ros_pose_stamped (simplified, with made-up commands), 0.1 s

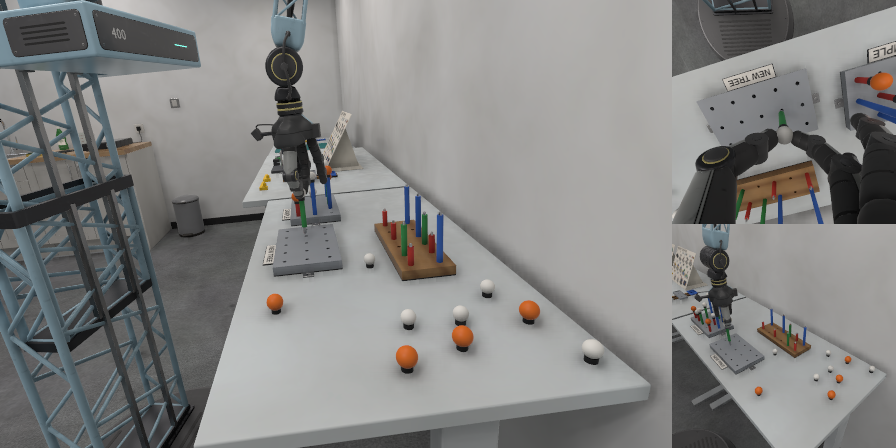R 400 184 150, 2 5 -100, 10 99 5, 14, tips 0 -19 174, 30 95 176, 0 18 177, -30 95 176. Camera 635 -721 364, -16 93 -32, 99 14 -8
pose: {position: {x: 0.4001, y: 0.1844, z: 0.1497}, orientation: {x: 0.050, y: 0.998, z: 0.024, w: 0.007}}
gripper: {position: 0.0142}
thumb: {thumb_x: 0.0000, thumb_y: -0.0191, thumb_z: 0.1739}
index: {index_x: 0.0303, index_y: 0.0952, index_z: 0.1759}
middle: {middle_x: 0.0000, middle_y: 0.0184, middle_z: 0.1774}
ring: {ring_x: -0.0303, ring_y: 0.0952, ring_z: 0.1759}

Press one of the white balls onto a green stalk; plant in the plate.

pose: {position: {x: 0.4015, y: 0.1846, z: 0.1454}, orientation: {x: 0.054, y: 0.998, z: 0.030, w: 0.004}}
gripper: {position: 0.0000}
thumb: {thumb_x: 0.0000, thumb_y: 0.0162, thumb_z: 0.1539}
index: {index_x: 0.0303, index_y: 0.0948, index_z: 0.1760}
middle: {middle_x: 0.0000, middle_y: -0.0353, middle_z: 0.1397}
ring: {ring_x: -0.0303, ring_y: 0.0948, ring_z: 0.1760}
